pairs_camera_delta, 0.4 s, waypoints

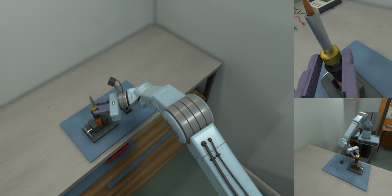R -192 27 858, -98 19 4, -13 -77 63, 31. Base. Camera 825, -2 -63 -78

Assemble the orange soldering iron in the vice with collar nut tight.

position x=-2 y=-4 z=+4 rotation rx=+0.0 ry=+0.1 rz=+0.0 | base forward=+0 left=+0 turn_left=+0.0
